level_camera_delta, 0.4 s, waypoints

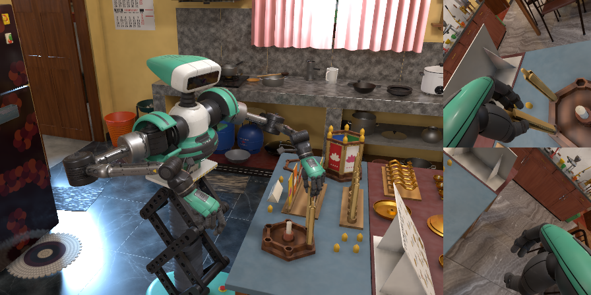R -51 700 989, 0 100 0, 95 0 -31, 34, tips 15 22 124, 24 71 125, 6 71 125, -10 40 66, -21 39 60. L 341 805 1376, 3 100 -1, -42 2 91, 17, tips 16 -31 125, 21 -65 125, 3 -61 127, -10 -41 66, -22 -39 60. Base. Camera 1031, -1 40 92, 100 2 0

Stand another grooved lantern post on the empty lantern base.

R500500499501499500501t500500500i500500500r500500500l500500499 L500504500500498500486t499495499i500500500m501505498r500501500l501501500
